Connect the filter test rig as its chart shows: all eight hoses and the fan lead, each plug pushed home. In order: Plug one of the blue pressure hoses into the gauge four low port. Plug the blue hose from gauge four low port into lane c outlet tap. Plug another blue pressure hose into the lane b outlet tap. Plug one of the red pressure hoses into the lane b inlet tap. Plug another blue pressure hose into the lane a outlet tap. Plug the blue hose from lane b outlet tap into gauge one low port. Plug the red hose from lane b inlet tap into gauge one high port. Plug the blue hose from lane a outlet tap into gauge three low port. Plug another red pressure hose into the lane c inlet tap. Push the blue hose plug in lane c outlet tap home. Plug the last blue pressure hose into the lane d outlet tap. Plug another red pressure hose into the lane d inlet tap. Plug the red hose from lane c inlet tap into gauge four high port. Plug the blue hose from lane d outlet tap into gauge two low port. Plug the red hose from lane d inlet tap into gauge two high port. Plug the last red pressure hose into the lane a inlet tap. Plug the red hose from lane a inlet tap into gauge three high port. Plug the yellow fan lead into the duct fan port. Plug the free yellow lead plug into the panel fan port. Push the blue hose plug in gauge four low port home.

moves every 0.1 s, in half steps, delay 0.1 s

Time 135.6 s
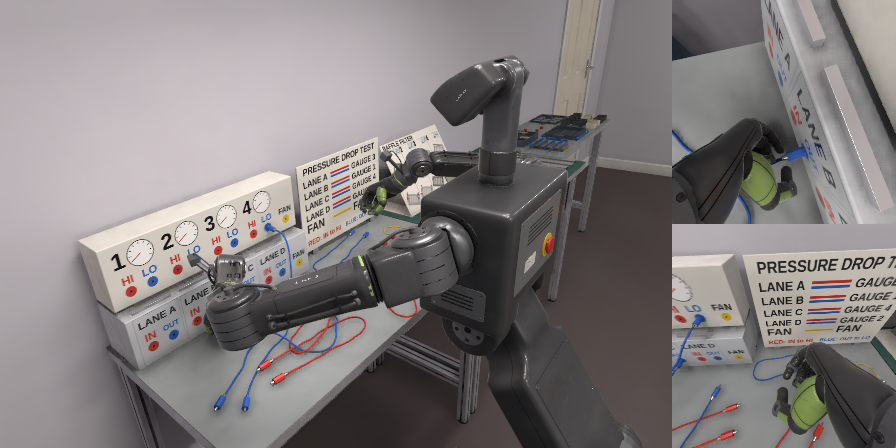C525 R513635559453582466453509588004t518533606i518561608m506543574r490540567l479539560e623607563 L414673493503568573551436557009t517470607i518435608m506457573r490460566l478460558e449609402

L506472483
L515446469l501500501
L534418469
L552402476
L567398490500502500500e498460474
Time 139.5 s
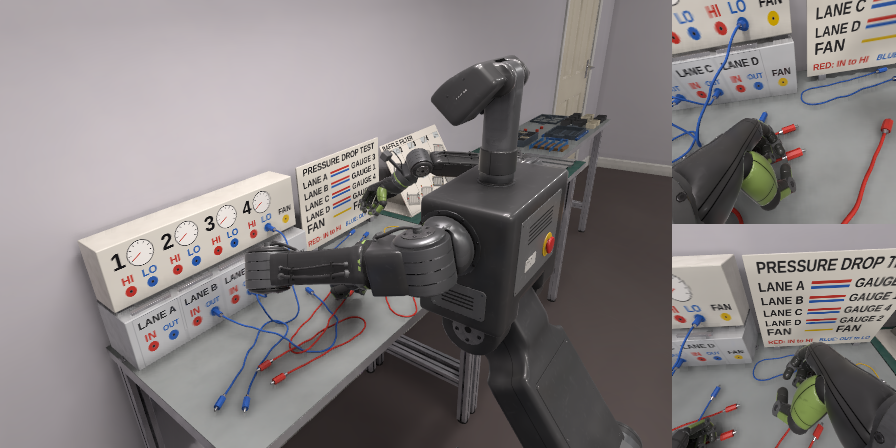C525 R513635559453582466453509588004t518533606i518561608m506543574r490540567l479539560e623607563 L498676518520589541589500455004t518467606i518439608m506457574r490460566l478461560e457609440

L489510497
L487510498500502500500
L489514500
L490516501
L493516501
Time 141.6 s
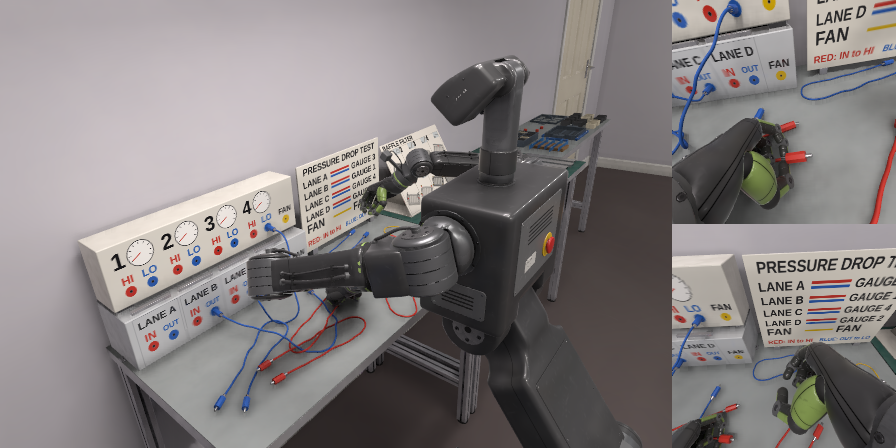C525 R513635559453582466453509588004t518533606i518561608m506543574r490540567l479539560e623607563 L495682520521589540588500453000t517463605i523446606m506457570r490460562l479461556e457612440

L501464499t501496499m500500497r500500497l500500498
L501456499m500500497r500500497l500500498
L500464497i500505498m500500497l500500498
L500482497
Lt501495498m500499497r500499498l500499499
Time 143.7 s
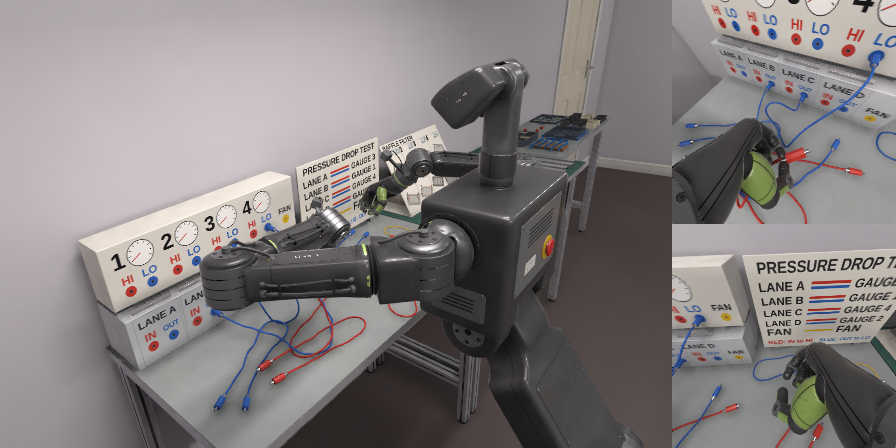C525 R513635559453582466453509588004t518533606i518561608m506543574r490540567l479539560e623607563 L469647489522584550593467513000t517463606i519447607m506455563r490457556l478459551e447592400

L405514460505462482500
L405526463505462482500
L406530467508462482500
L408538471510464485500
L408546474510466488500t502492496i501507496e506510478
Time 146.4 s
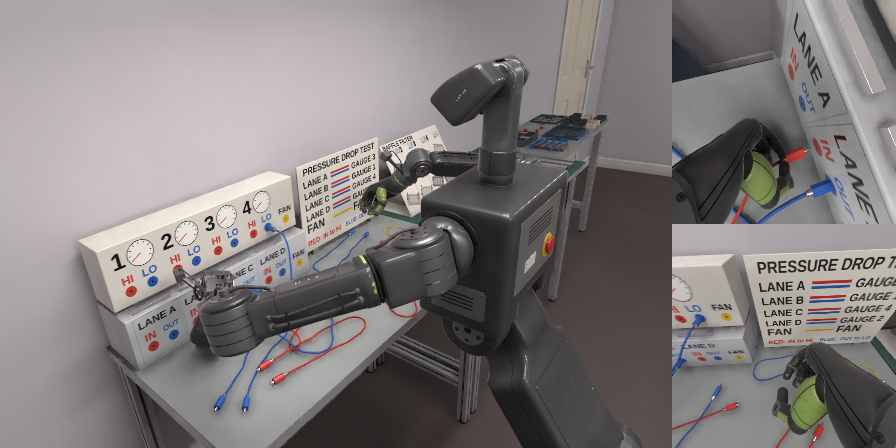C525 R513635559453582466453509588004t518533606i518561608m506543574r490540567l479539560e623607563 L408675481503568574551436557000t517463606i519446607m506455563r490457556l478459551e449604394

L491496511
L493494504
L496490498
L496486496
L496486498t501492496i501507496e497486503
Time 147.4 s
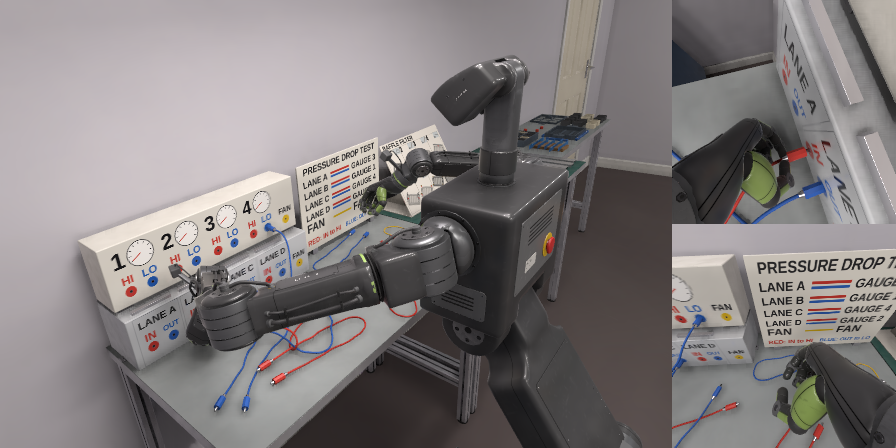C525 R513635559453582466453509588004t518533606i518561608m506543574r490540567l479539560e623607563 L406673482503568573551436557000t518462606i520446608m506455563r490457556l478459551e449603396

hold
hold
L496492504
L493490507
L490488512
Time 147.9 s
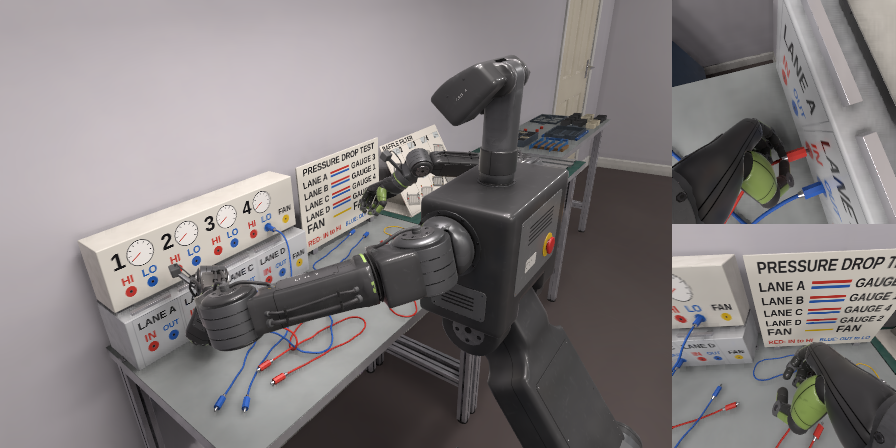C525 R513635559453582466453509588004t518533606i518561608m506543574r490540567l479539560e623607563 L406673482503568573551436557000t518462606i520446608m506455563r490457556l478459551e449603396

L488488517
L487490518
L487490518
L487488518
L487488515
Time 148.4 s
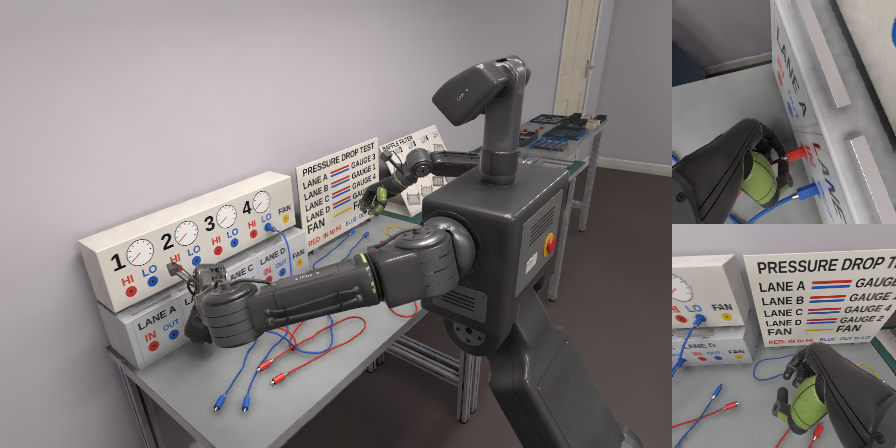C525 R513635559453582466453509588004t518533606i518561608m506543574r490540567l479539560e622607563 L404673484503568573550436558000t516462605i520446608m506455563r490457556l478459551e449604399

hold
L488488514
L493490507
L499490501
L502492496
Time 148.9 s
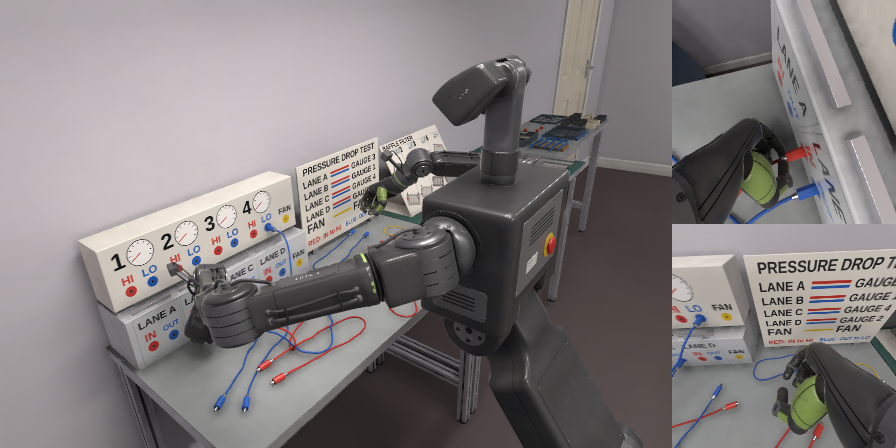C525 R513635559453582466453509588004t518533606i518561608m506543574r490540567l479539560e623607563 L404673484503568573551436558000t517461605i519446608m506455563r490457556l478459551e449604398

L504494493
L504494493
hold
hold
hold
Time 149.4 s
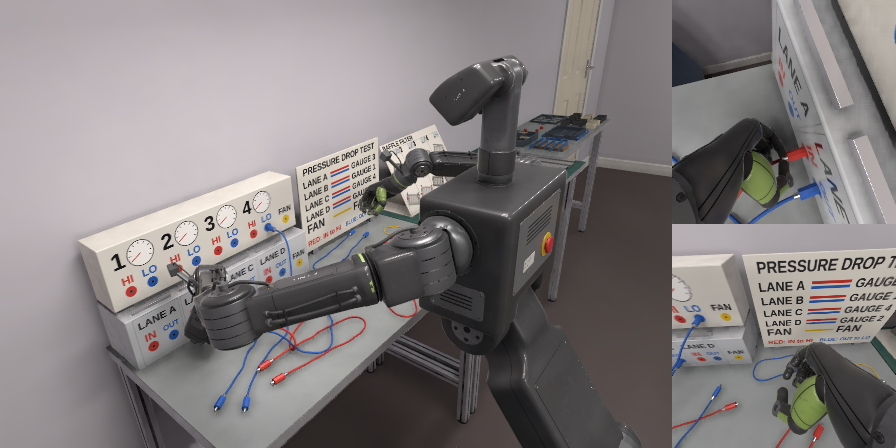C525 R513635559453582466453509588004t518533606i518561608m506543574r490540567l479539560e623607563 L405673483503568574551436557000t517462605i520446608m506455563r490457556l478459551e449604396

hold
L501498499
hold
L503496497
hold
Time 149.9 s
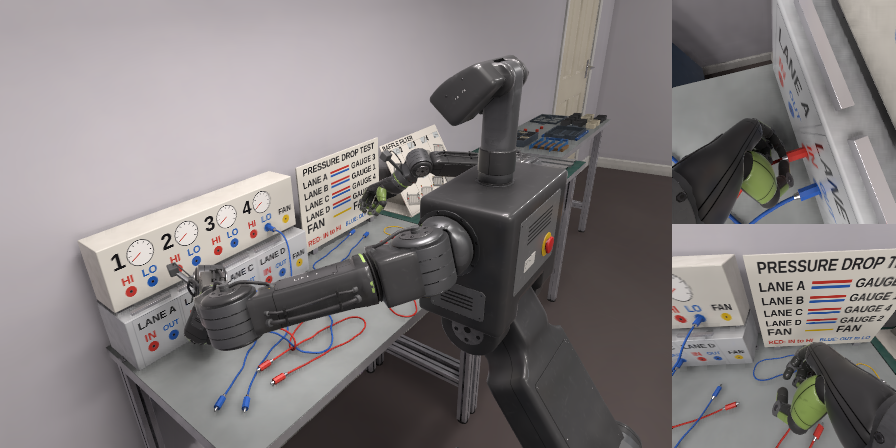C525 R513635559453582466453509588004t518533606i518561608m506543574r490540567l479539560e623607563 L405673483503568574551436557000t517462605i520446608m506455563r490457556l478459551e449604396

Lt502489494i502512492
Lt501496497i501505495m500501504r500502502l500501501
Lt500504500i499495499m500500507r500502506l501502506
Lt500508502i499490499m500501510l501502508
Lt499509503i498490500m500501508r500501504
Lt500506501m500500502r500500502
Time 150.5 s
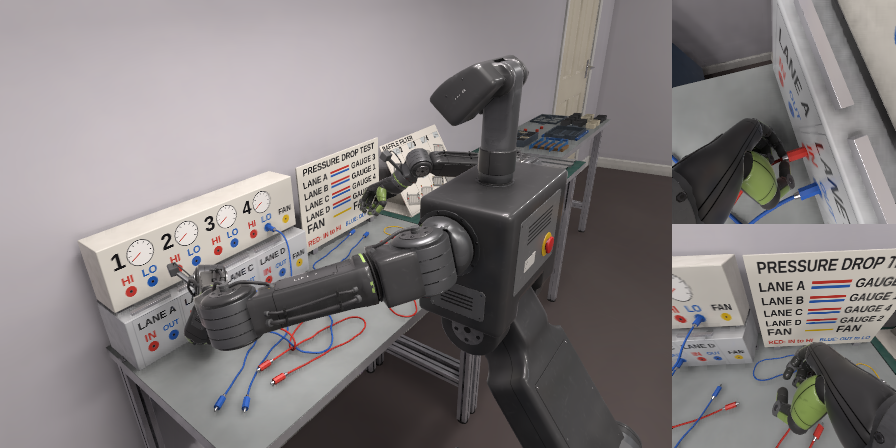C525 R513635559453582466453509588004t518533606i518561608m506543574r490540567l479539560e623607563 L405673483503568574551436557004t518467606i518439607m507456571r490459562l479461558e449604396

Lt500502499i499498500m500500502r500500502
Lr500500502
L503492492i500501500r500500502
L505476468r500500502
L511460441
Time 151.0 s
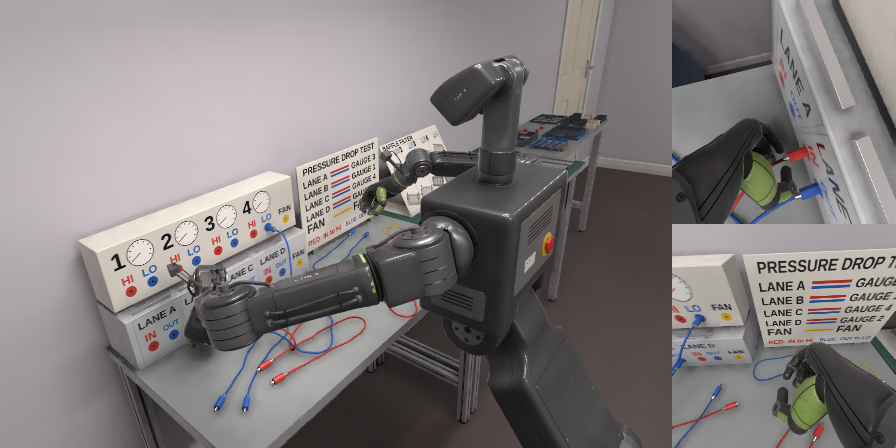C525 R513635559453582466453509588004t518533606i518561608m506543574r490540567l479539560e623607563 L405672481503568573551436557009t517471606i518435608m507457574r490459565l479461559e449603393

L527454415
L537458402500508500500
L537470414496528501500
L531480433493546504500t500499500
L524488450494558505500t501496499i501504499m500500499r500500499l500500499
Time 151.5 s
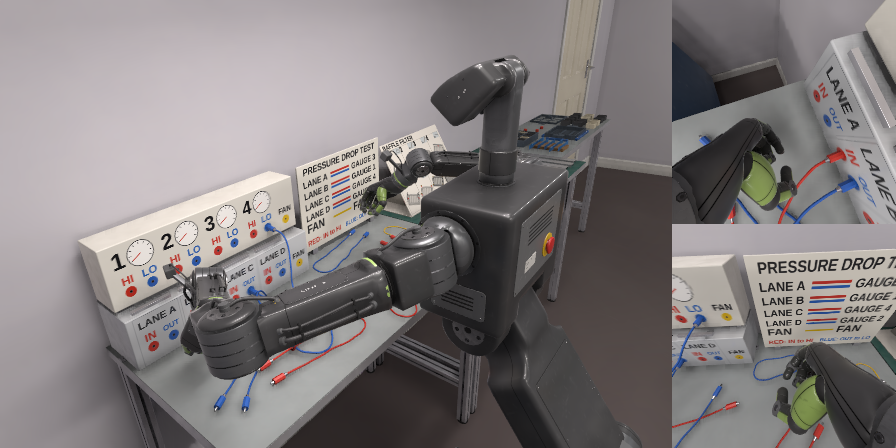C525 R513635559453582466453509588004t518533606i518561608m506543574r490540567l479539560e623607563 L413662459512569571559438551009t517471606i518436608m507456574r490459566l479461559e456597370

L518492458493564507500t500498500i500501500m499500500r500500501l500500501
L517492462494568508500t501495498i501505498m500500498r500500499l500500499
L517492465495568510500t500501500i500501500m500500501r500500501l500500501
L515494469495568510500t500496498i501505498m500500499r500500499l500500499
L514496474497568511500t500502501i500500501m500500501r500500501l500500501
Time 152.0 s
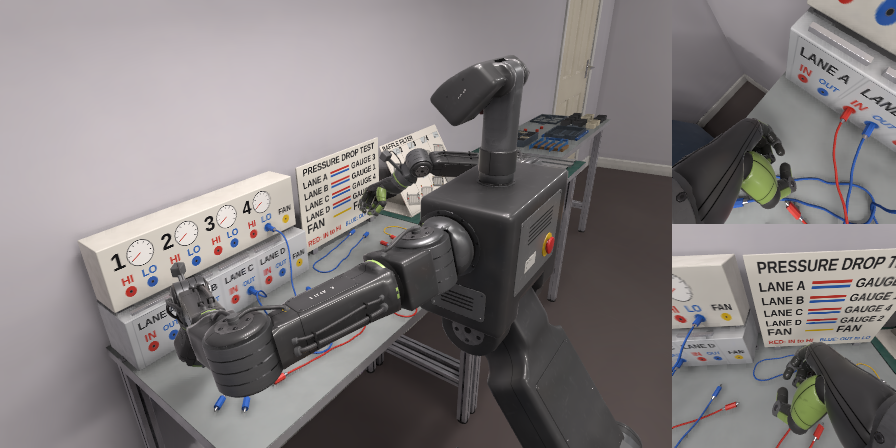C525 R513635559453582466453509588004t518533606i518561608m506543574r490540567l479539560e623607563 L419661448544575550583445509004t518467605i518439607m506457574r490460565l479461559e460595363

L512496475500568511500t500496499i500504499m500500499r500500499l500500499
L511496476500568511500t499501502i499498502m500500501r500500501l500500501e497496503
L511498479501568513500e496498507
L509498483502568511500t500502501e494498508
L509498483504568510500i500499500
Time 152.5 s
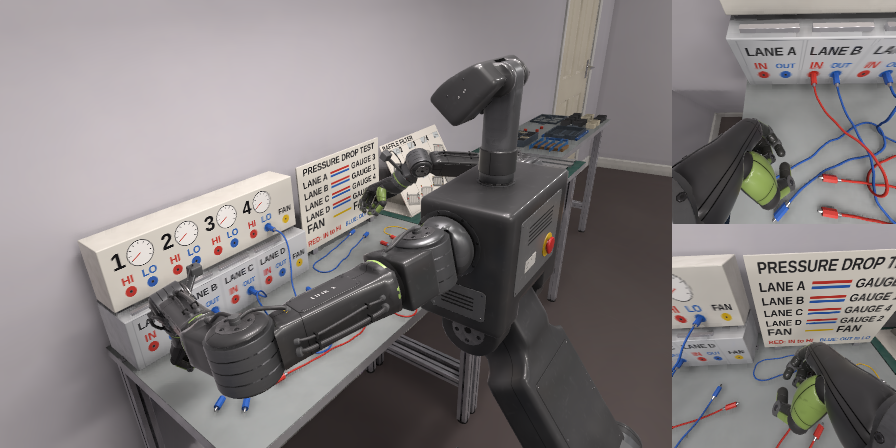C525 R513635559453582466453509588004t518533606i518561608m506543574r490540567l479539560e623607563 L422661441557581516578454457003t517466606i518440608m506457574r490460566l478461560e460595364

L508496485507568510500t500501500
L508500485507568510500
L506502486508568509500
L506500489508568506500
L507500490508568506500
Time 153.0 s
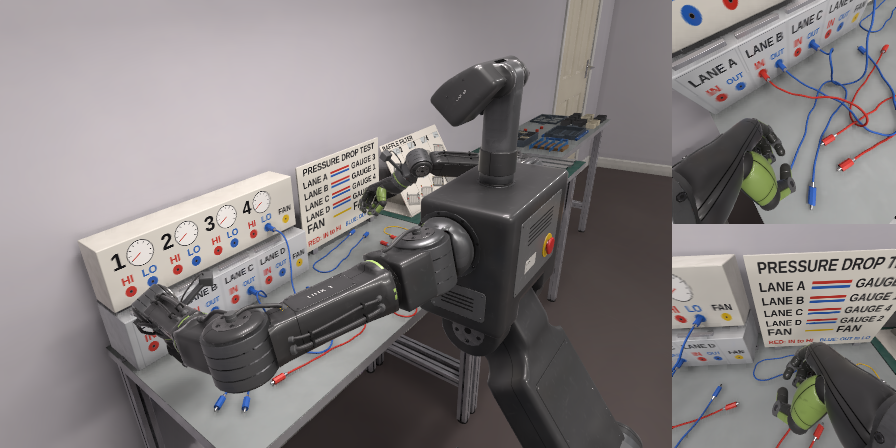C525 R513635559453582466453509588004t518533606i518561608m506543574r490540567l479539560e623607563 L424661435550585486539464415004t517467606i518439608m506457574r490460566l478461560e457597369

L506502489510568505500
L505502490511568503500
L504502493511568503500
L504504493511568503500e486502535
L504506493511568500500
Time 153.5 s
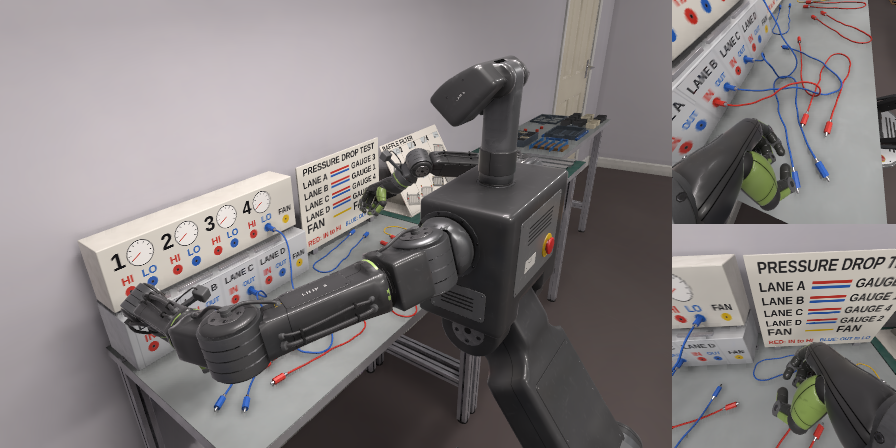C525 R513635559453582466453509588004t518533606i518561608m506543574r490540567l479539560e623607563 L424663432529590467474474407004t517467606i518439608m506457574r490460566l478461560e453599377

L503504494511566498500
L503506494510566496500
L502508496509568495500
L502508496509568495500
L502508496509568492500
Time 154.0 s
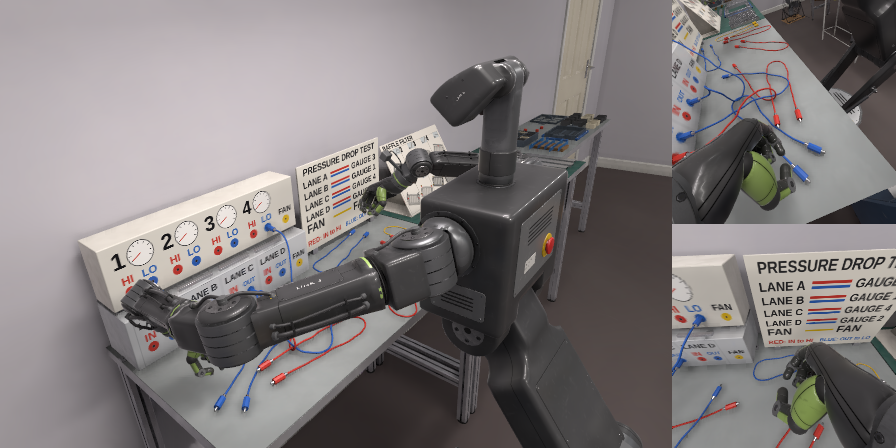C525 R513635559453582466453509588004t518533606i518561608m506543574r490540567l479539560e623607563 L423665431512593464427484434004t517467606i518439608m506457574r490460566l478461560e450602388

L500510497507568490500
L501514499506566492500e493504548
L501518499506566492500
L499518499505566490500
L499522499502562490500
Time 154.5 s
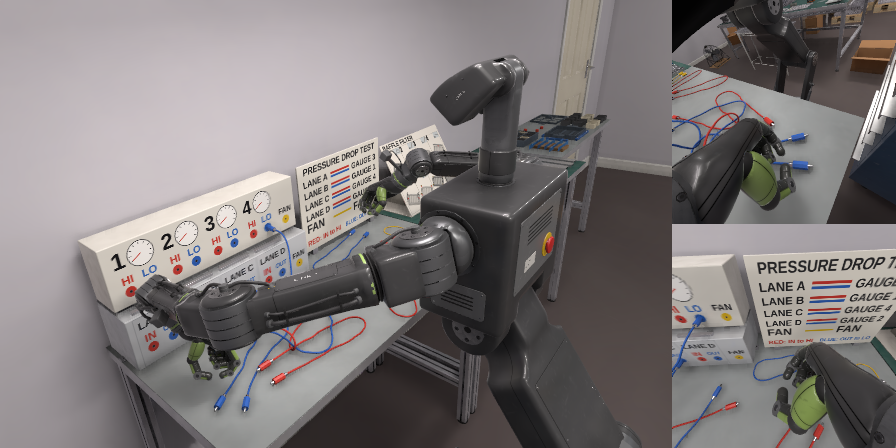C525 R513635559453582466453509588004t518533606i518561608m506543574r490540567l479539560e623607563 L422670431498595468401494490004t517467606i518439608m506457574r490460566l478461560e449604399

L500524500500552492500
L500524500500534494500
L501520499500516497500
L501512499500506500500
hold
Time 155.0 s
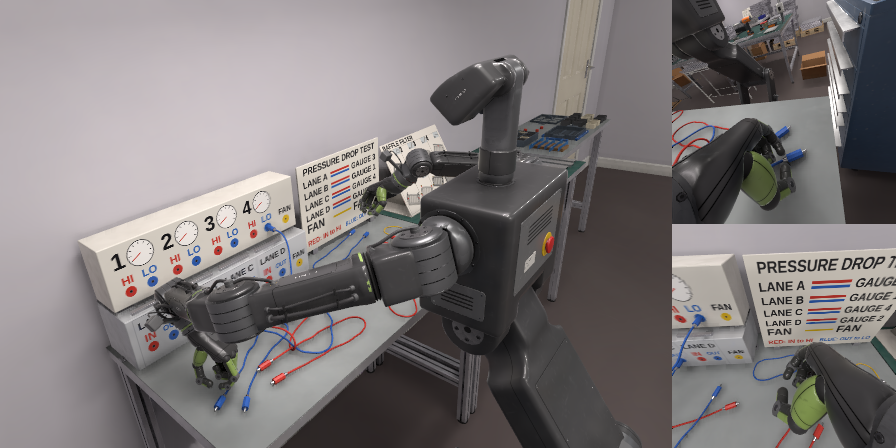C525 R513635559453582466453509588004t518533606i518561608m506543574r490540567l479539560e623607563 L422676431493595470403500524004t517467606i518439608m506457574r490460566l478461560e449607405

hold
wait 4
L500498500
hold
hold
hold
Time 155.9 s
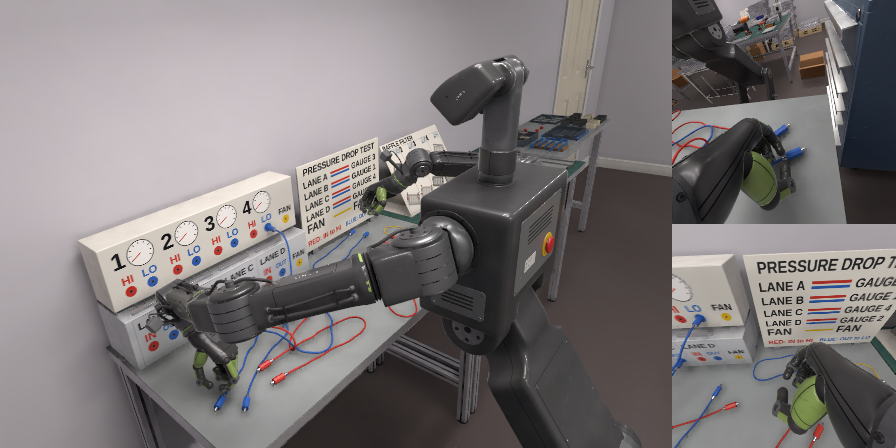C525 R513635559453582466453509588004t518533606i518561608m506543574r490540567l479539560e623607563 L421676431492595470403500524004t517467606i518439608m506457574r490460566l478461560e449607405

L510504502500502500500
L515512502500504500500
L515518502500504500500
L513518499
L510516499
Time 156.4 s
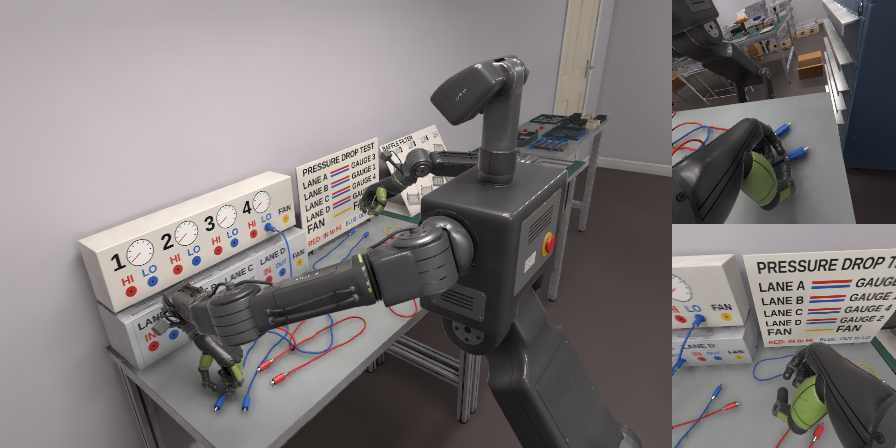C525 R513635559453582466453509588004t518533606i518561608m506543574r490540567l479539560e623607563 L424680431492595470404500527004t517467606i518439608m506457574r490460566l478461560e449609405

L506512497
L502506493
L499502487
hold
L502498496
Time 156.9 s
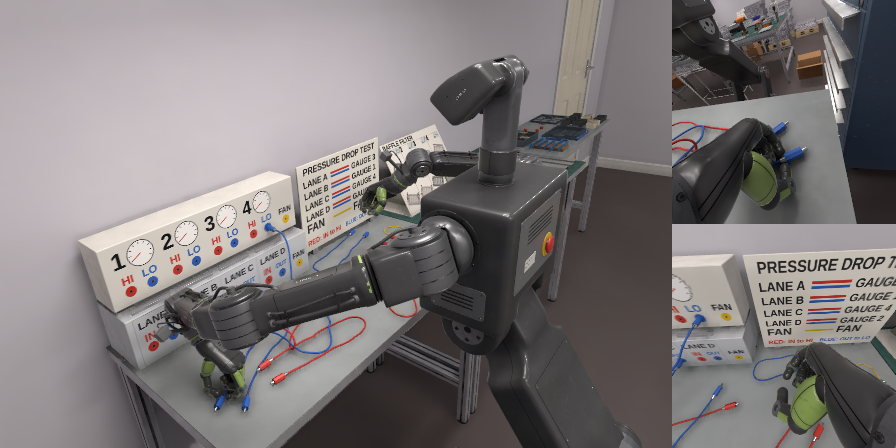C525 R513635559453582466453509588004t518533606i518561608m506543574r490540567l479539560e623607563 L424682430492595470404500526004t517467606i518439608m506457574r490460566l478461560e450610404

hold
Lt500495500i500505500
hold
Li500502500
Lt501498498i501503498m500500499r500500499l501500499
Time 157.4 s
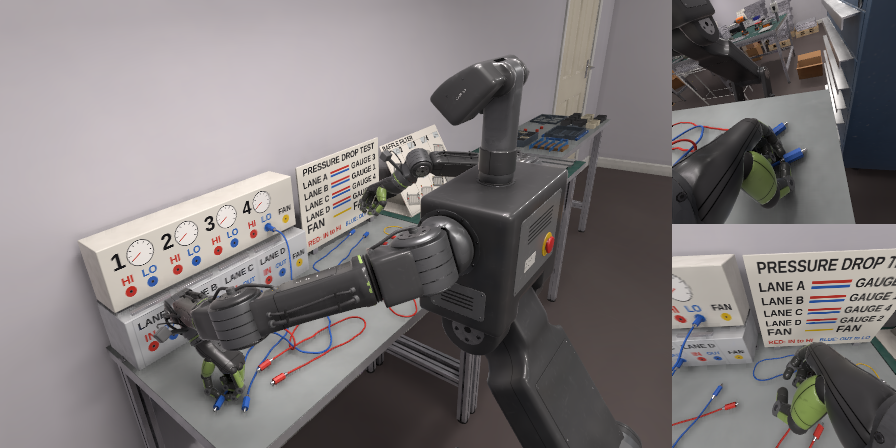C525 R513635559453582466453509588004t518533606i518561608m506543574r490540567l479539560e623607563 L424682430492595470404500526000t517464607i518442608m506457574r490460566l478461560e450610404

Lt501496496i501505496m500500497r500500497l501500497
Lt501497497i501504497
L501490499t500496498i500504498m500500497r500500497l501500497
L501478499m500500497r500500497l501500497
L501464499m500500497r500500497e495478494
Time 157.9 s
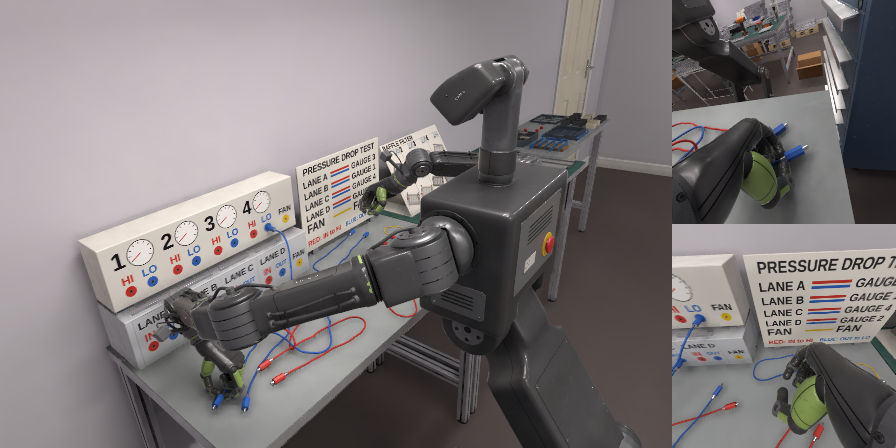C525 R513635559453582466453509588004t518533606i518561608m506543574r490540567l479539560e623607563 L424680430492595470404500527000t518463605i519444606m506457570r490460562l480461556e449609403

L501456499i501504499m500500497r500500497l500500498
L501462499t501496499m500500497r500500497l500500498
Lm500500497l500500498
Lm500500497r500499498l500499498
L501498499t500495498i500505498m500500497
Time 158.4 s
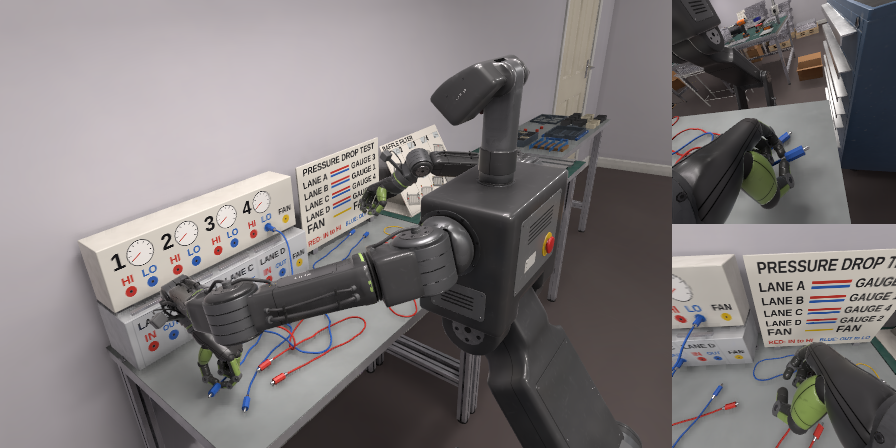C525 R513635559453582466453509588004t518533606i518561608m506543574r490540567l479539560e623607563 L424674430492595470404500526000t518463606i519444607m507456565r491460558l479460553e449605401

Lm500499498r499499498l500499499
hold
hold
L500482500499488501500t501495498i501505498m500499499r500498499l500499499
L499468501500476503500
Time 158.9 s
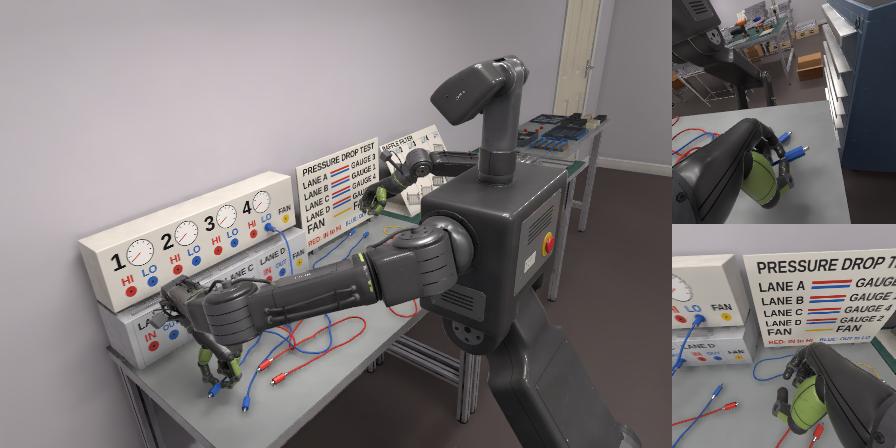C525 R513635559453582466453509588004t518533606i518561608m506543574r490540567l479539560e623607563 L424672430493595469403500523000t517463606i519445607m507455563r490458556l479459552e449605401

L497464503500458506500
L496470504498440507500
L496474507497434506500
L496478507497434506500t501494497i501506497
L496480504496432507500i501505497e502490470
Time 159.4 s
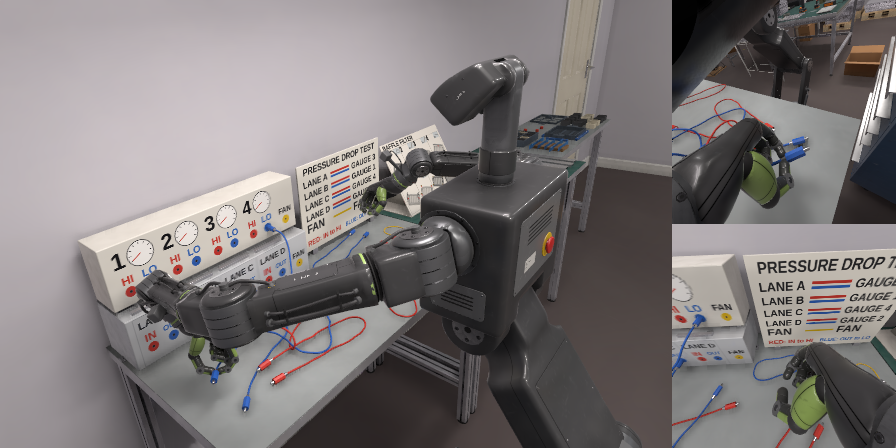C525 R513635559453582466453509588004t518533606i518561608m506543574r490540567l479539560e623607563 L423665431505594467404494471000t517463606i519445608m506455562r490457556l478458551e449603396

L496480504494432505500e502488470
L496482507496434504500t501493497i501506497e504492469
L496486507496434504500t501494498i501505498e507490461
L494488505493434504500t501494497i501506497e507494461
L494486505491432503500t501493496i501507496e511494457
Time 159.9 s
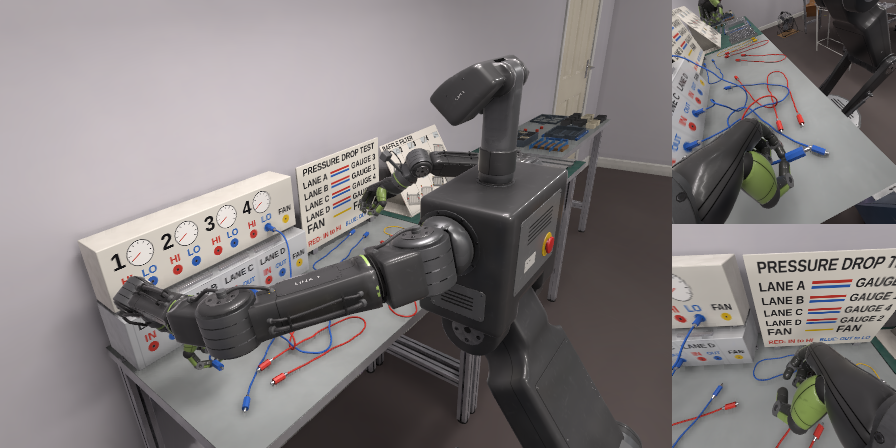C525 R513635559453582466453509588004t518533606i518561608m506543574r490540567l479539560e623607563 L422661433522593469440487421000t517462606i519445608m506455562r490457556l478458551e450600386

L496486507493432501500t501494497i501505497e513492455
L497490506494432500500i501506497e516492452
L494490505494434500500t501493496i501507496e517492454
L494490505494434500500t501491496i502508496e517488454
L497492506493432498500t501493496i501507496
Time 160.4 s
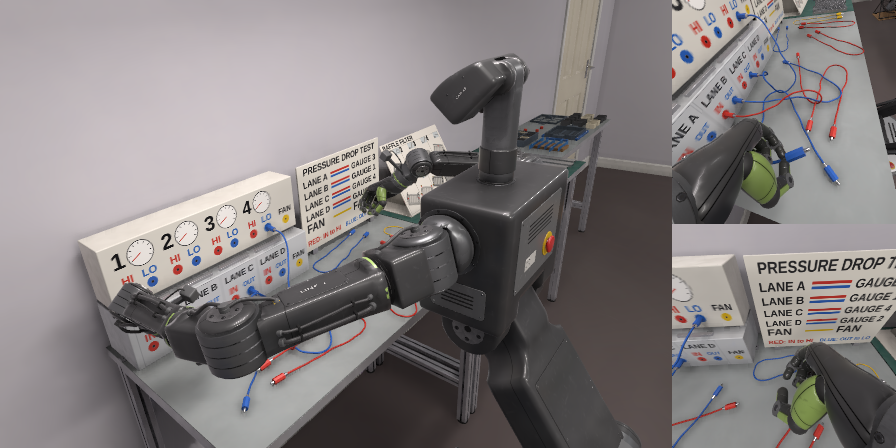C525 R513635559453582466453509588004t518533606i518561608m506543574r490540567l479539560e623607563 L420658436538591482499481402000t517462606i519445607m507455562r490457556l478458551e455598374

L496492507494432497500t501491496i501508496
L497494508494432497500t501495497i501505497
L497496508495432494500
L496496507495432494500
L496496507496432496500
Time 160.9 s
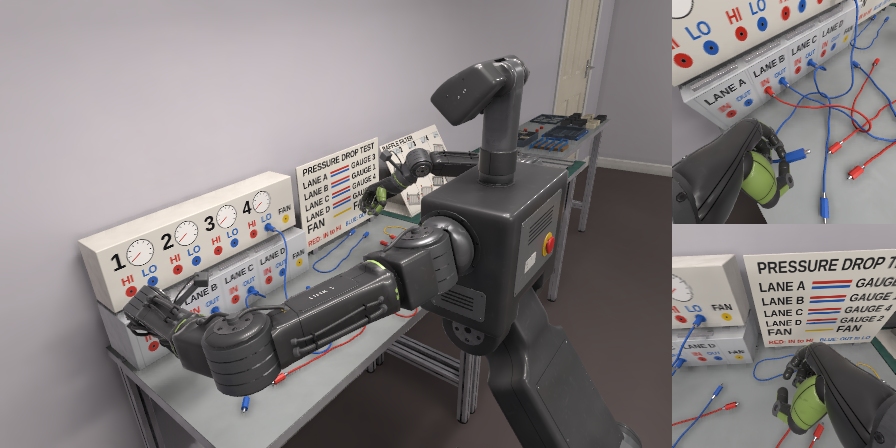C525 R513635559453582466453509588004t518533606i518561608m506543574r490540567l479539560e623607563 L419657439547588505557474422000t517462606i520445608m507455562r490457556l478458551e460595363

L495496510497432494500
L497496511499434493500t501494497i500506497
L497498511499434493500t501494498
L497500511500432494500
L497502511502432493500t501494497
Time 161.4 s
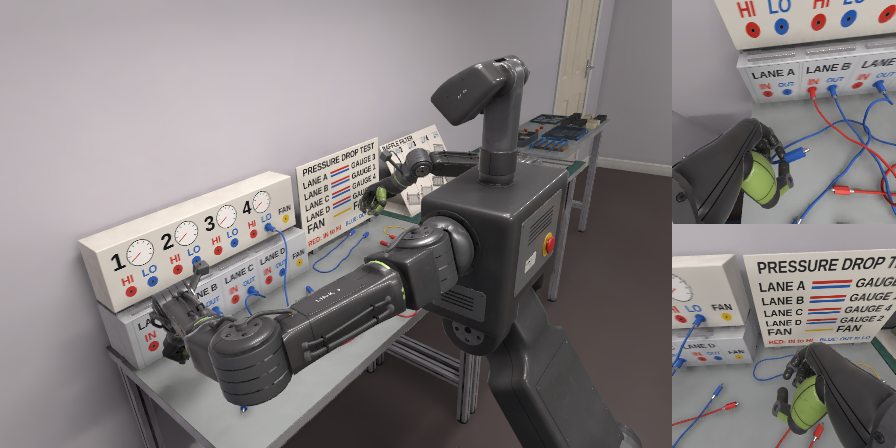C525 R513635559453582466453509588004t518533606i518561608m506543574r490540567l479539560e623607563 L417657443540586532590469470000t517462606i519445608m507455562r490457556l478458551e464594359

L495502513502432493500
L494504514502432493500i501505497
L495506515503432494500i501506497
L495508518504432493500e484502521
L494508520506430495500
